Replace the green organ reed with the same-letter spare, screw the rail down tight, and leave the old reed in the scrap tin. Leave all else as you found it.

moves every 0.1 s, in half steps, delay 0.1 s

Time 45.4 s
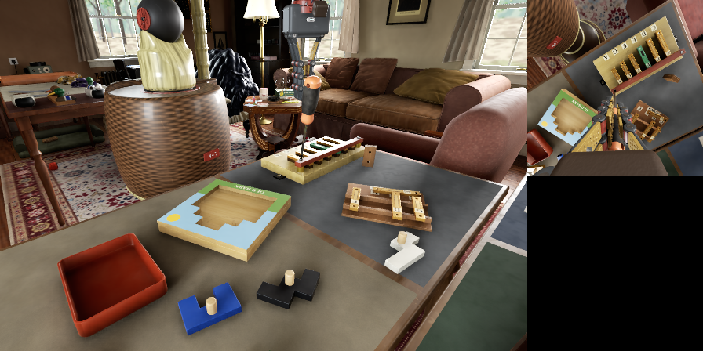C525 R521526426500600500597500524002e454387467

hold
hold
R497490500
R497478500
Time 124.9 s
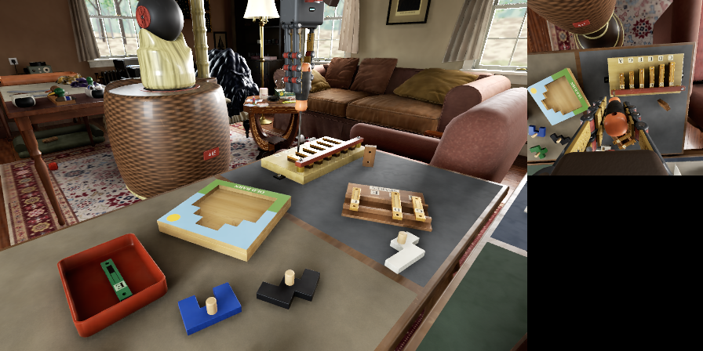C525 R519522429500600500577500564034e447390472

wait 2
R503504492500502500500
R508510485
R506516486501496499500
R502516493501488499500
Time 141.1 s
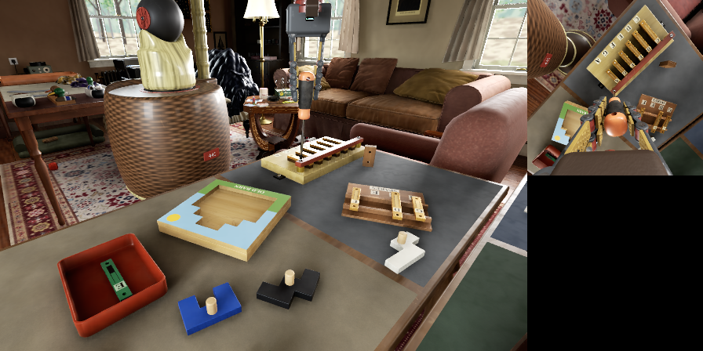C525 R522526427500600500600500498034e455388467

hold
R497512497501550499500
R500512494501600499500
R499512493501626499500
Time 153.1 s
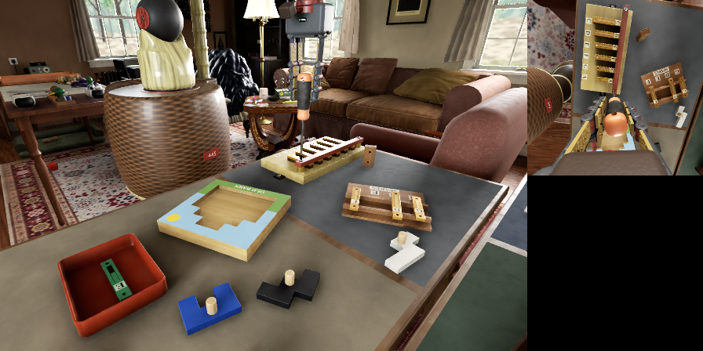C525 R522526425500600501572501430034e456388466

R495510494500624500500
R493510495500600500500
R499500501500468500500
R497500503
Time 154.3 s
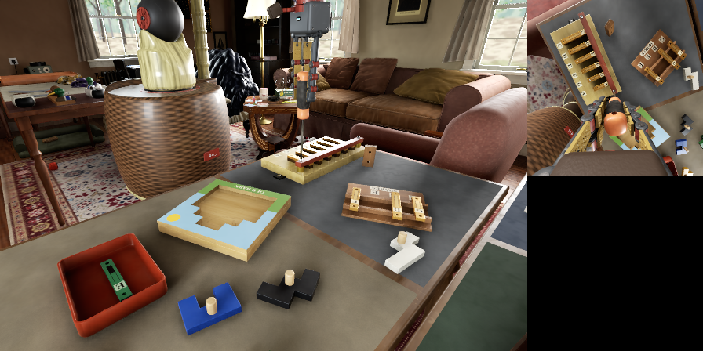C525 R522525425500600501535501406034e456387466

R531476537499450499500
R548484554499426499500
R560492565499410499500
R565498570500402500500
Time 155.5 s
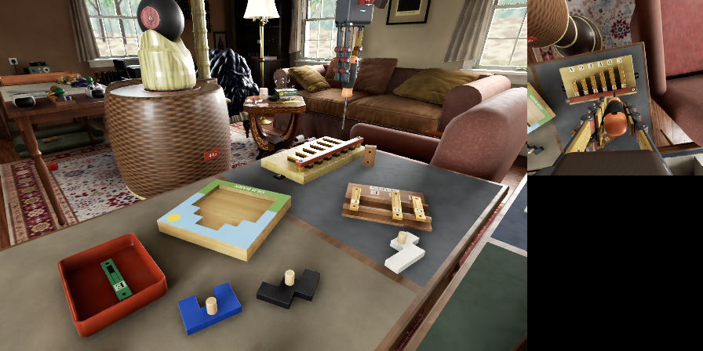C525 R558520464499600500578501562034e472391477

R549504553500422497500
R531508537500446497500
R516510520501470499500
R504506507501488499500
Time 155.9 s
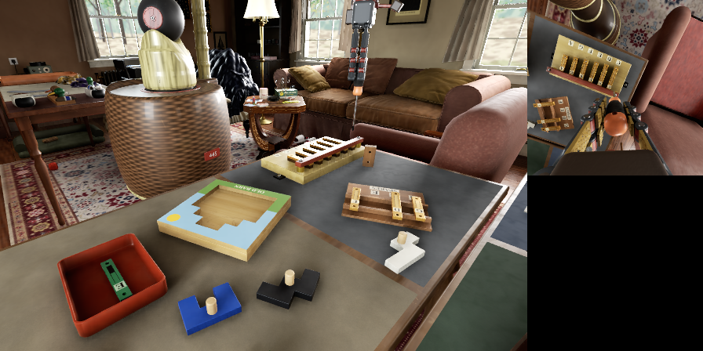C525 R568521474500600499540501592034e479394481

hold
hold
hold
hold
hold
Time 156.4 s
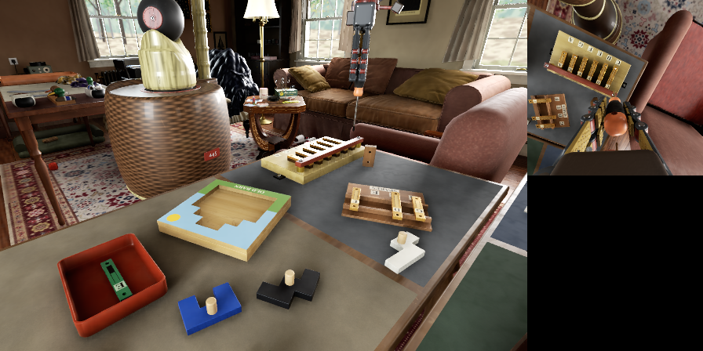C525 R568522474500600500537500593034e480395481

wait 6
R506502492500502500500
R515504484500504500500
R518506484500506500500
R513508491
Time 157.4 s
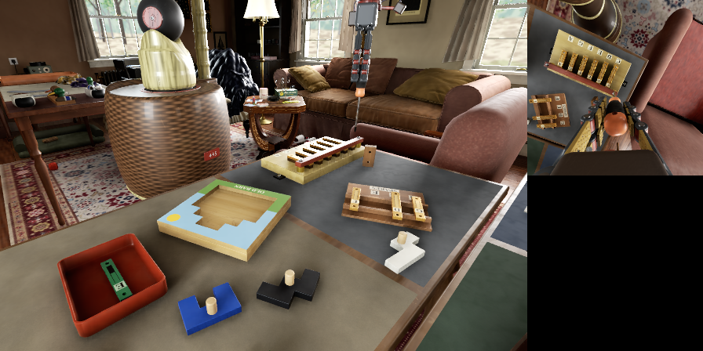C525 R570522473500600500538500592034e482396481

R504510496499496499500
R499512499499488499500
R496514501500488500500
R496516501500502500500
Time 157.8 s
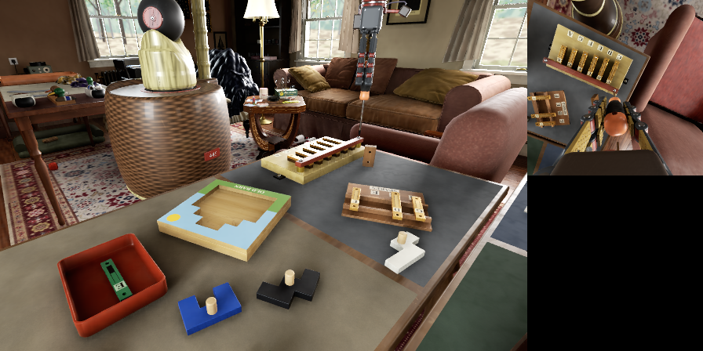C525 R572525471500600500537500593034e484397480

R500510500500548500500
R501506501500594500500
R503504500500618500500
R504504499500622500500
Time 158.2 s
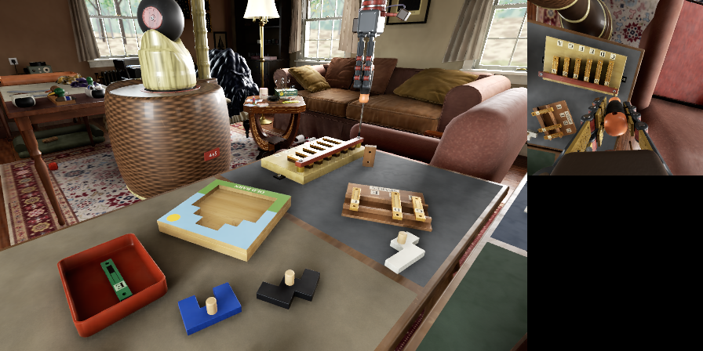C525 R573526472500600500563500578034e485398480

R504504496501622499500
R503504494501622499500
R503504494501622499500
R502504493500622500500
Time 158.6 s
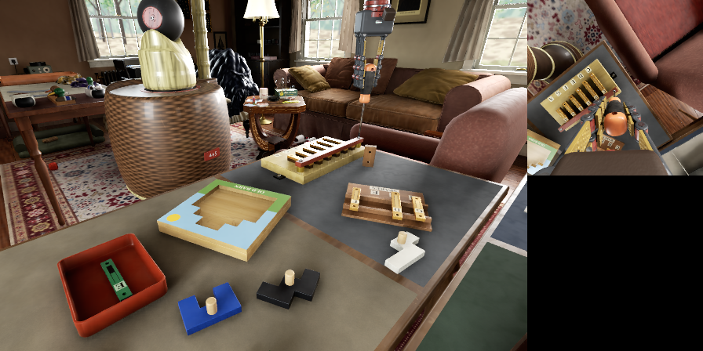C525 R574526471500600500600500502034e487399480

R500504494499622499500
R499504493499622499500
R497504491499622499500
R496504490500622497500
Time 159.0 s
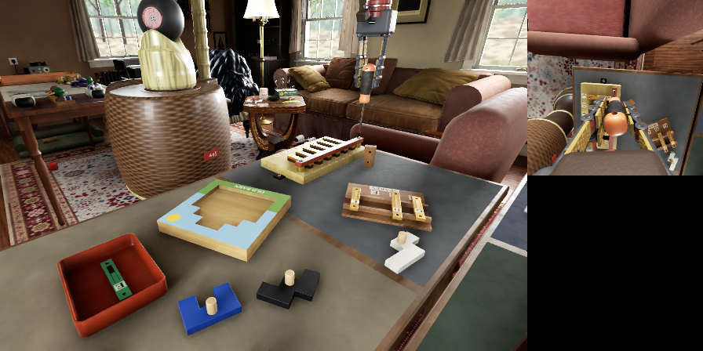C525 R575526470499600500565500424034e487399479

R493504490500622497500
R492504491499622499500
R492504494499622499500
R490504495499622499500
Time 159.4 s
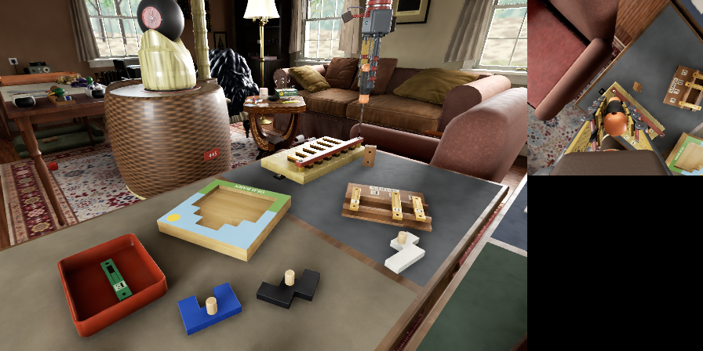C525 R574526469499600501484501401034e487399478

R489504497499622499500
R489504497499624499500
R489504500499624499500
R490504501500622500500
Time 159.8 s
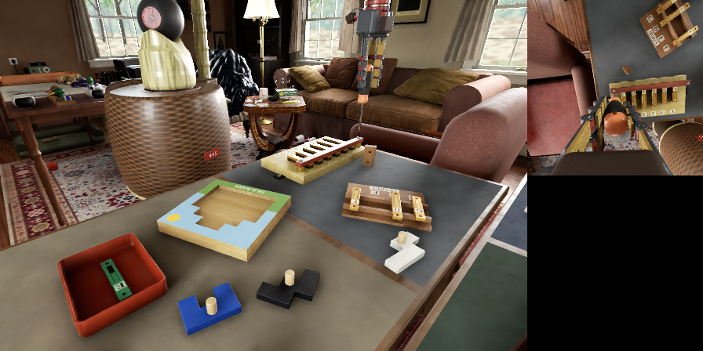C525 R573526468500600501414500449034e486399478

R491504503499622501500
R491504503499622501500
R491504505499622499500
R491504505499622499500
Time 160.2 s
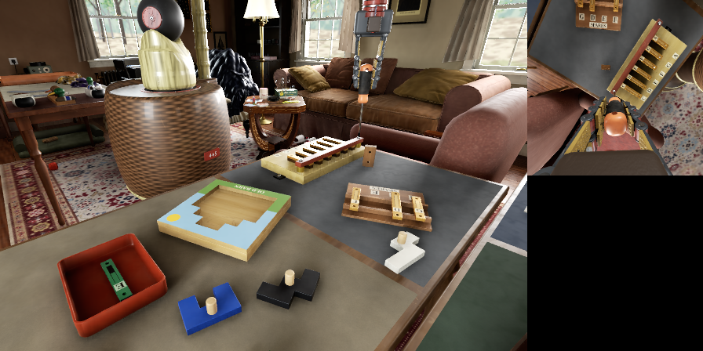C525 R572526469500600501406499534034e485398479

R494504505500622500500
R497504506500614500500
R498504504499574501500
R497504500499530501500
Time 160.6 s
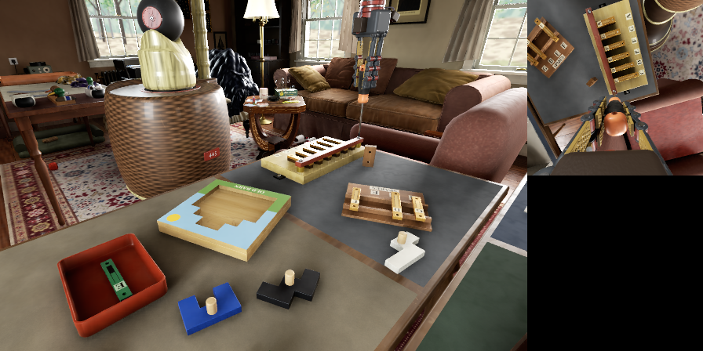C525 R571526470501600500464500593034e485398479

R496504498
hold
R494502500
R494494500499500501500
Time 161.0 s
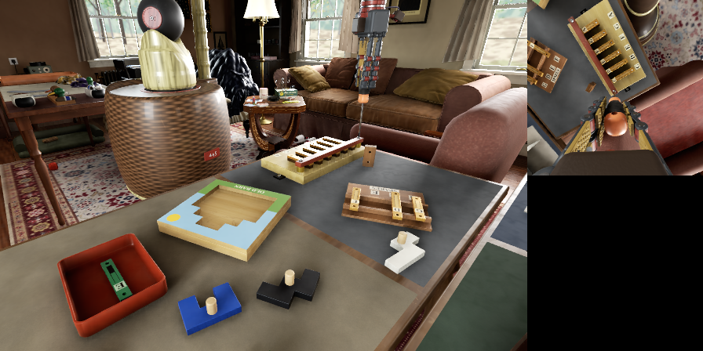C525 R571526471500600500477500597034e485398479

R496486498499494501500
R496484496499452501500
R497490494499406499500
R497498494500380500500
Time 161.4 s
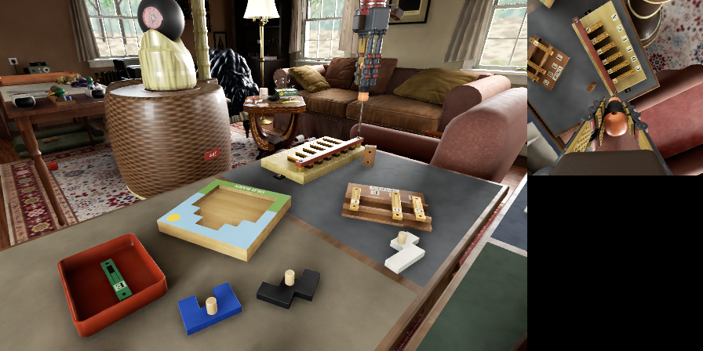C525 R571525470500600500465500594034e484397480

R499500493500376500500
R500500492500376500500
R500498492499376499500
R502498496499374499500
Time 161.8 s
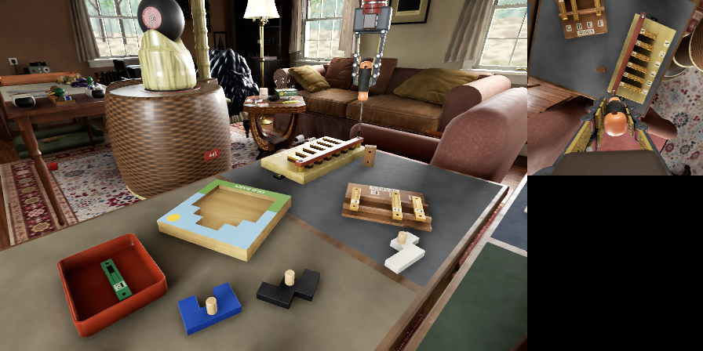C525 R572525469500600500406500534034e484397479

R503498497499374499500
R504500499499374501500
R504500499499374501500
R504500502500374500500
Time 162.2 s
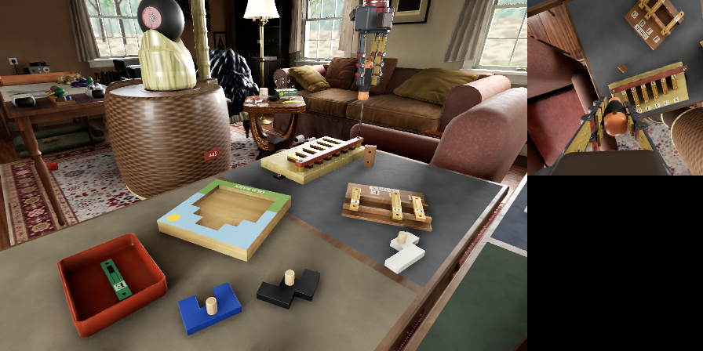C525 R573524468500600500415500447034e485398479

R504498502499376499500
R503498503499376499500
R503500506499374499500
R501500507500374500500
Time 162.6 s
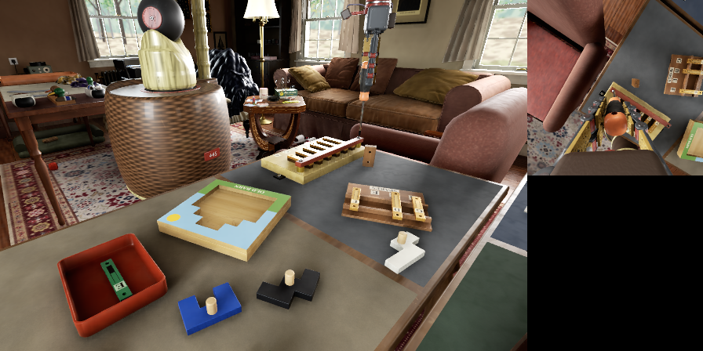C525 R574524469500600500488500401034e486398479

R500500508499374501500
R498498507499374501500
R495498507499374499500
R493500507499374499500
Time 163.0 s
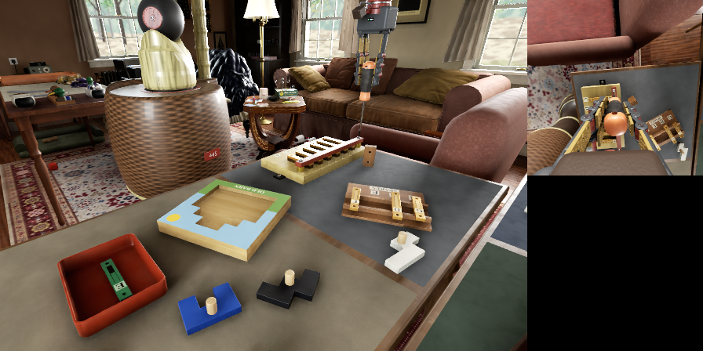C525 R575525470499600499571500429034e487399479

R493502507500376500500
R491504505500376500500
R491506503500382500500
R493512501500424500500
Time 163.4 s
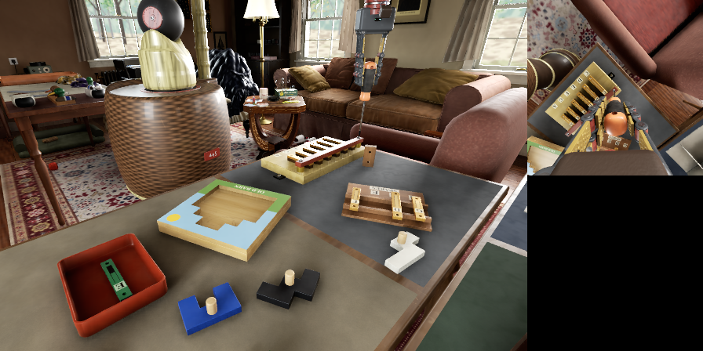C525 R574525472500600500599500511034e486398480

R496516501500478500500
R499512499500544500500
R502508496500594500500
R503508494500620500500
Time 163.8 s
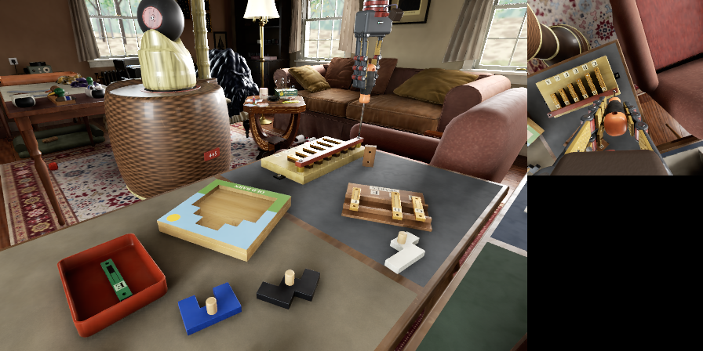C525 R574526472499600500595501532034e487399480

R502508493499626499500
R499508493499628499500
R497508491500628497500
R496508490499628499500
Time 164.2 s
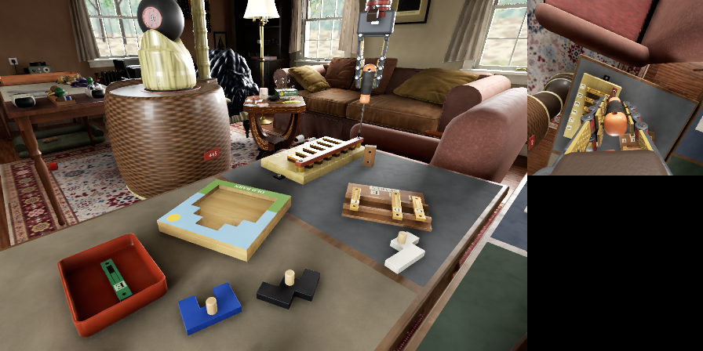C525 R575527471499600500586501448034e488400479

R495508491499628499500
R495508491499628499500
R492508491499628499500
R490508493499630499500
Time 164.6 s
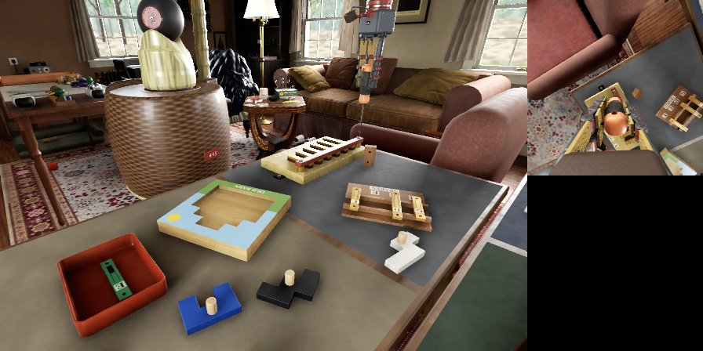C525 R575527469499600500514500401034e488400479

R489508494499630499500
R487508495499630499500
R489508497499626499500
R490508498500600500500
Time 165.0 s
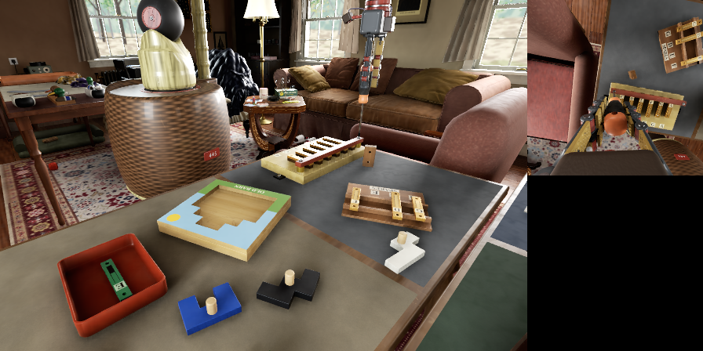C525 R573527468500600500433500426034e487399478

R492508500500572500500
R497500500500494500500
hold
hold
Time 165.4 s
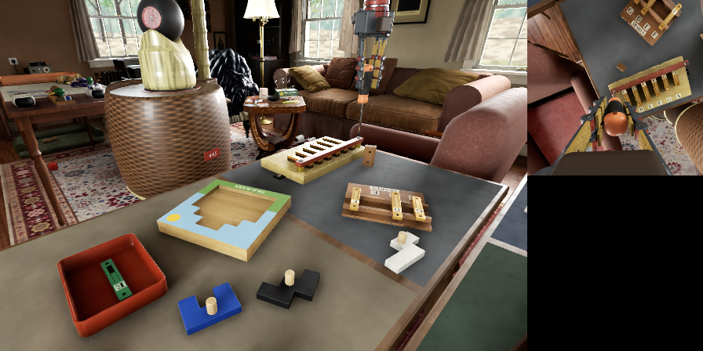C525 R573527468500600501410500457034e486399478

hold
hold
R496490498
R492478497500498500500
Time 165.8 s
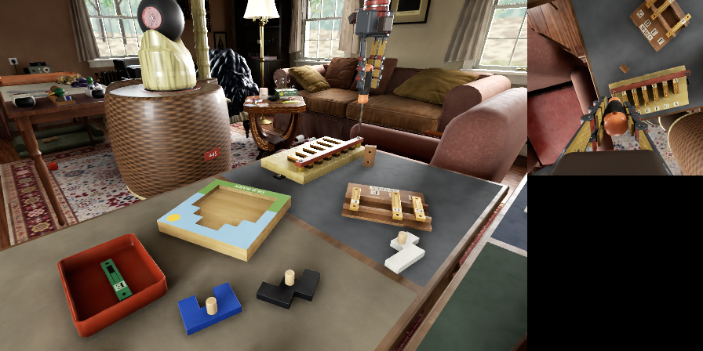C525 R573527468500600500413500451034e486399478

R476468489499490499500
R454468480497482497506
R423478465497472497500
R400488454497464497500
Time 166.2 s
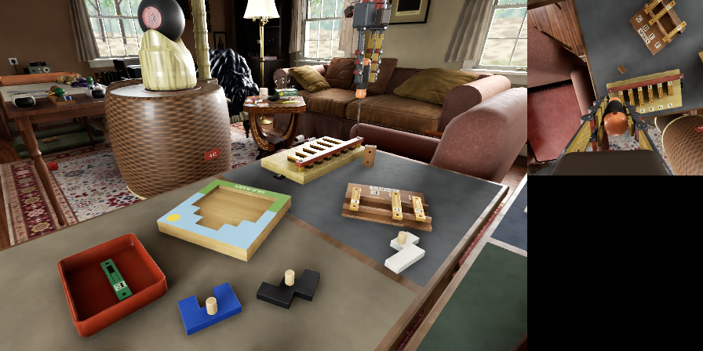C525 R569521466501600500416501445034e480395478

R385498446496458496500
R382500443496456496500
R380502445494454497500
R380502445494454497500
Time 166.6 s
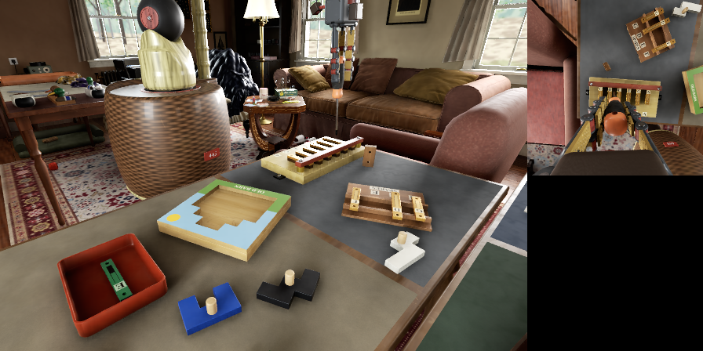C525 R547520456505600499435502424034e462387477

R380502445494454497500
R382502443494454497500
R382502443494454497500
R380502442494454497500
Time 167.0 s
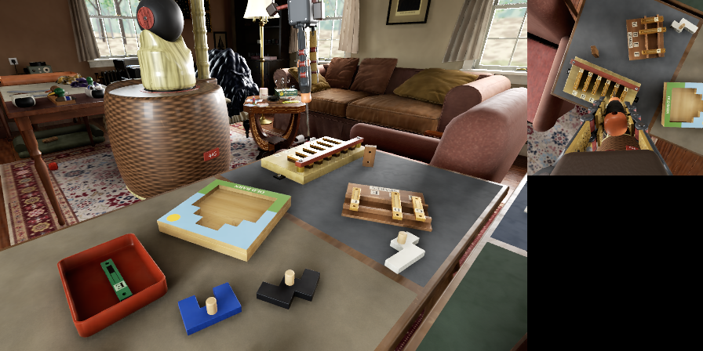C525 R523520444510600498464502407034e444383477

R379502443496456496500
R379502443497456494500
R380502442499454496500
R380502442500454497500
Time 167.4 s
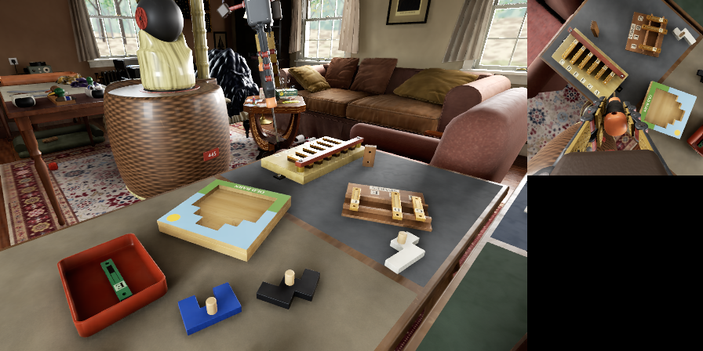C525 R498521433515599501495502400034e429382482

R380502442499454499500
R379502443497454497500
R379502443499454496500
R379502443500456497500
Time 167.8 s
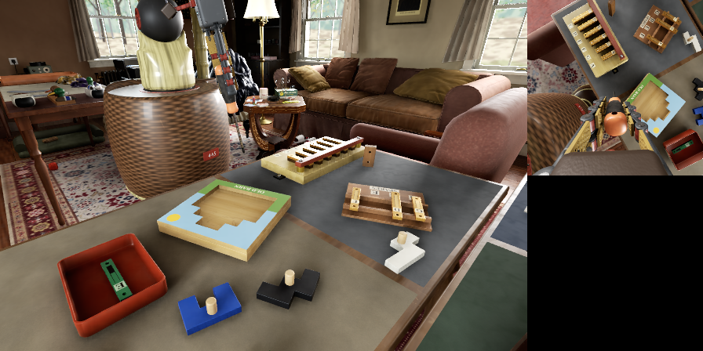C525 R474521421519598507529501404034e425382484

R380504442501456499500
R385506443500456497500
R401520452500462497500
R423538465500470500500
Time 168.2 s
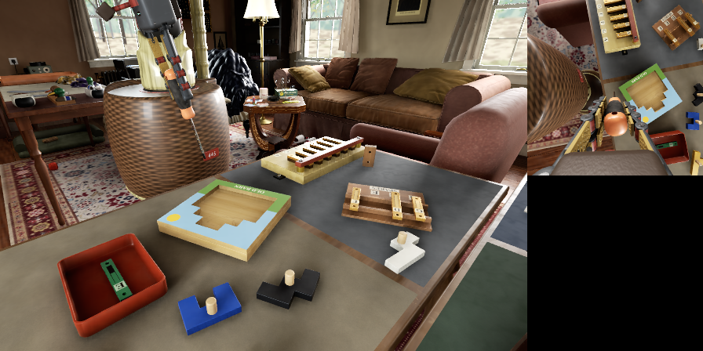C525 R450521410520597514557500418034e426384475

R454560480499482501500
R479574489499492501500
R493574495
R494564497
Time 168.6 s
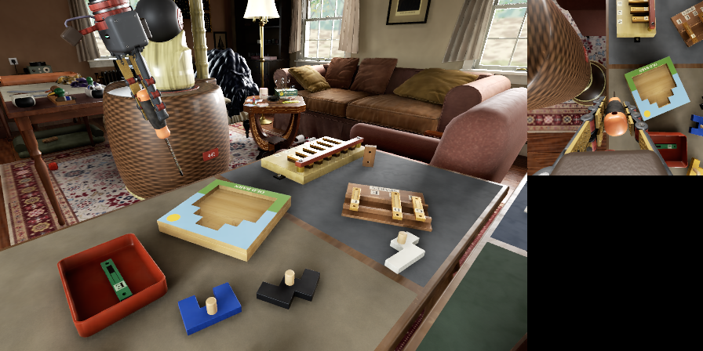C525 R439532404519597517569500427034e425388462

R489546491497500503500
R479532484494500505500
R468528472491500508500
R460538463488502511500
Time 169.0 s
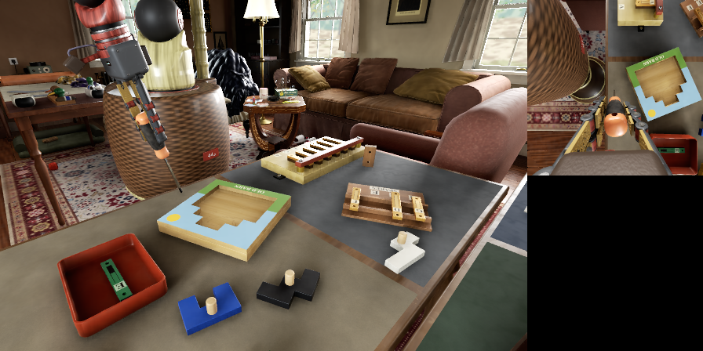C525 R437542402517597516569500428034e425392453

R454552456487502512500
R448556453484502515500
R447562454485500516500
R453568459485500516500
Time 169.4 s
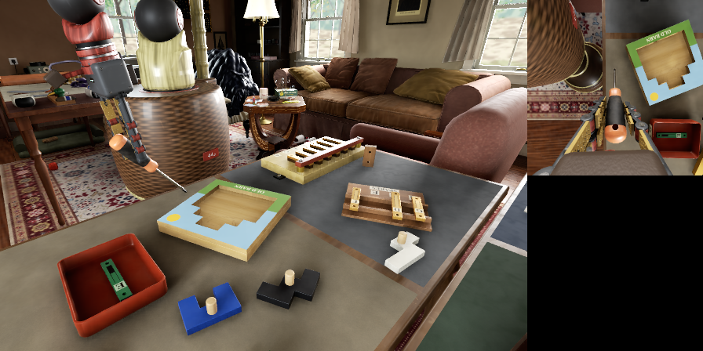C525 R428551393509599509569500427034e423396445

R459574464488500514500
R467576470490500510500
R475572479
R482564484
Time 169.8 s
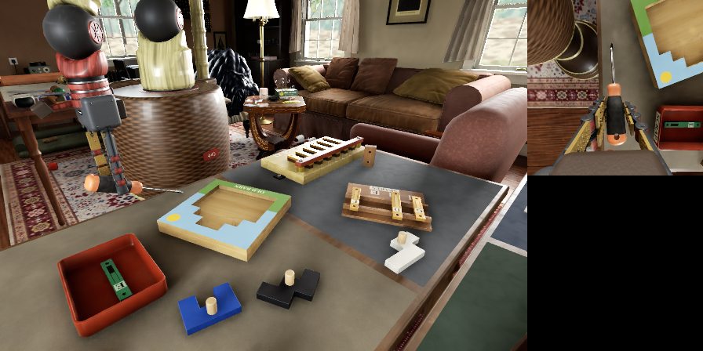C525 R419566385501600501569500427034e421405433

R489552491
R493540495
R497528500
R499520501
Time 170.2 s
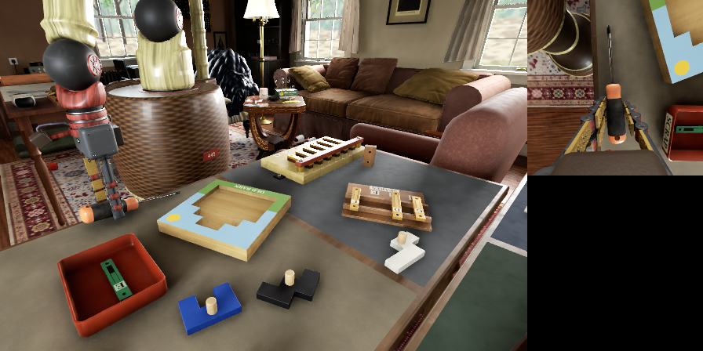C525 R417577382501600500569500427034e419413425

hold
hold
hold
hold
